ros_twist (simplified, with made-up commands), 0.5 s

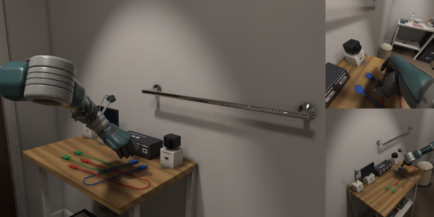R 517 -435 70, 49 -6 -87, -12 -99 0, 17, tips 17 25 106, 17 70 107, 6 44 75, -10 40 66, -22 39 60. Base. Camera -181 -1005 441, 83 52 -22, 53 -85 1

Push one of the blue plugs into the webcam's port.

twist: {linear: {x: 0.005, y: -0.028, z: -0.022}, angular: {x: 0.01, y: 0.03, z: -0.02}}
gripper: {position: 0.017}
thumb: {thumb_x: 0.000, thumb_y: 0.000, thumb_z: 0.000}
index: {index_x: 0.000, index_y: 0.000, index_z: 0.000}
middle: {middle_x: 0.000, middle_y: 0.000, middle_z: 0.000}
ring: {ring_x: 0.000, ring_y: 0.000, ring_z: 0.000}
little: {little_x: 0.000, little_y: 0.000, little_z: 0.000}
cmd_vel: {linear: {x: 0.000, y: 0.000}, angular: {z: 0.000}}
